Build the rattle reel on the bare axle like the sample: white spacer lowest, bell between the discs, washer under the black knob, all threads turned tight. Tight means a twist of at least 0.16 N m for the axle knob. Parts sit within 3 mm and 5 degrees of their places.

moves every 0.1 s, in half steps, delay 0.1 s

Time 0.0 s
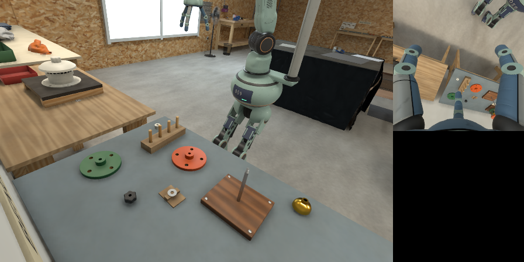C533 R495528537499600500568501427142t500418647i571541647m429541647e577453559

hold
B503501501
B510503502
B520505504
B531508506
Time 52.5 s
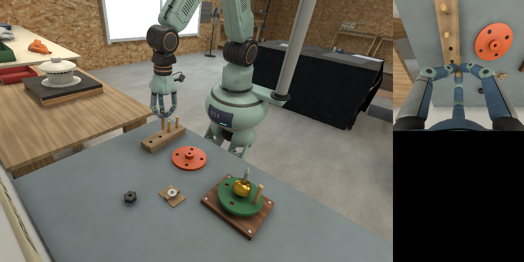C533 R479585410499600500535500406006t500489645i509505645m490506645e521462457

R563464420501492498500
R564474418500492500500
R566480415500492500500
R566484413499492497500
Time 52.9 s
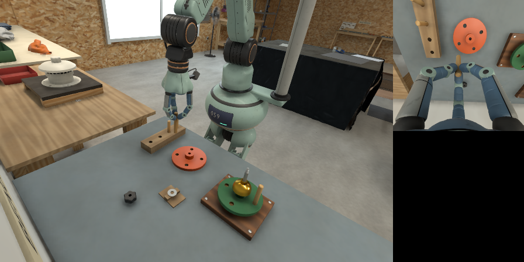C533 R491578395499600501540501408006t500489645i509505645m490506645e526462453

R566490413499492497500
R566494415498492499500
R568498415498492499500
R568502415498492499500
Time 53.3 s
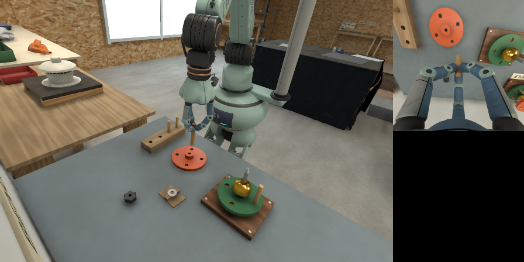C533 R508576373499600500546501411006t500489645i509505645m490506645e530467442

R568506414498492499500
R566510415500492500500
R566516415500492500500
R565522416498492499500
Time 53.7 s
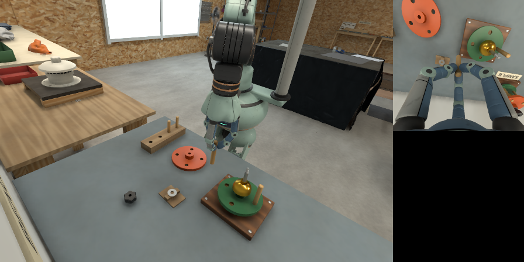C533 R523578354499600501551501414006t500489645i509505645m490506645e535476429

R558528427498494499500
R549534438498494499500
R532534459498494499500
R514528482
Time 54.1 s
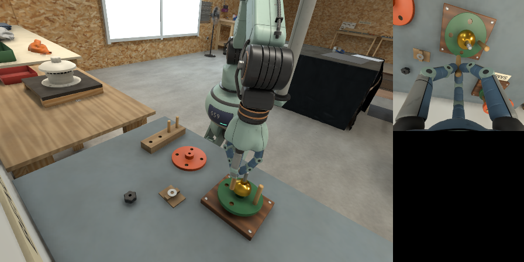C533 R533584341499600501555501416006t500489645i509505645m490506645e539484420

R504516495
R501506498t500522485m527483478
hold
hold
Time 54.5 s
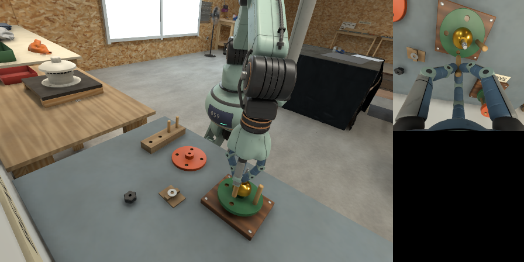C533 R534587340500600500556500417006t500489645i509505645m490506645e540487417

hold
R499514502
R501526503498500499500
R501532503497500501500
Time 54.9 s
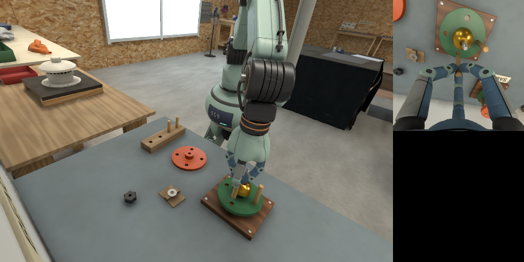C533 R535590340500600500556500417006t500489645i509505645m490506645e539488417

R499532502
R499528502
R500522500
R500516500
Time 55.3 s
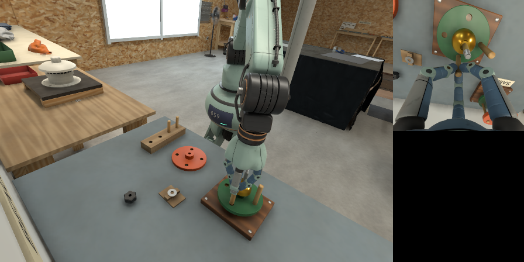C533 R534596340499600499556500417006t500489645i509505645m490506645e539490415

R500512500i474484479
R500514500
R500516500
hold
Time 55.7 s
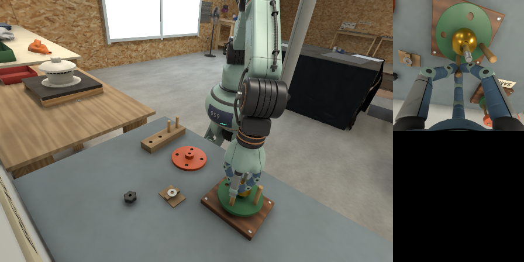C533 R534597340499600498556499417006t500490644i509505645m490506645e539491415

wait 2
R499516502
R498518504
R498518504
R499516502
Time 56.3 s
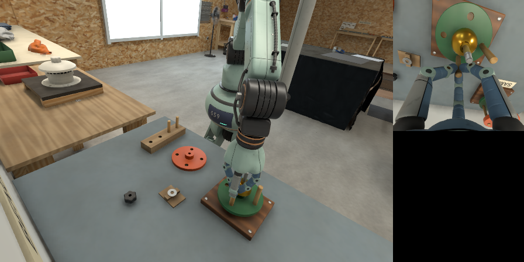C533 R534598340499600498556499417006t500489644i509505645m490506645e539491415

R499516502
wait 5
R499516502
hold
Rt500521487i472484478m528484478
hold
R499514502
R500510500
R500502500
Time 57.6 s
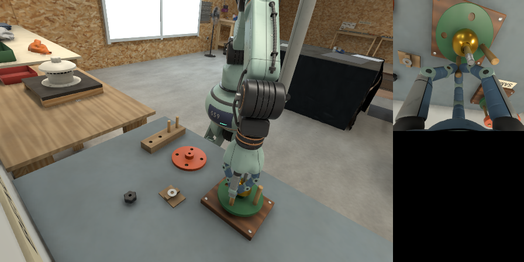C533 R534598341499600498556499417006t500489645i509505645m490506645e539491415

R500496500
R500492500
hold
hold
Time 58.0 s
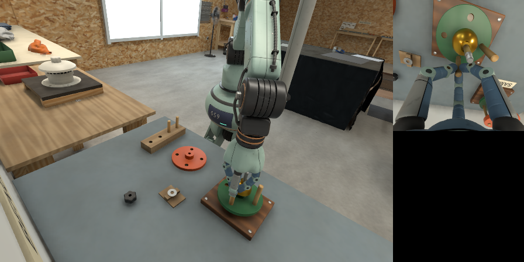C533 R534597341499600499556499417006t500489645i509505645m490506645e539490415

hold
R500502500
R497504501t500517490i478487484m521487485
Rt500506497i492495496m508495496
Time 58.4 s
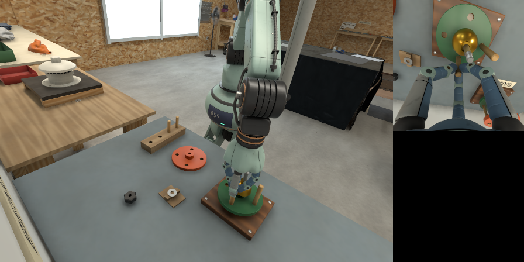C533 R534597341499600499556499417006t500489645i509505645m490506645e539490415

R500500500t500499500i501500500m499500500
Rt500497500i503501500m498502500
Rt500496500i504502500m497503500
Rt500493500i507504500m495503500
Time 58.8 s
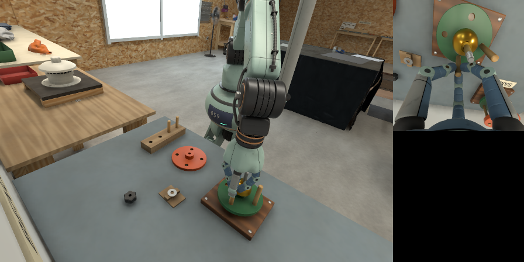C533 R534597341499600499556500417011t500486645i511506646m488507646e539490415

Rt500494501
Ri505503501
R500498500m498501501
R500486500
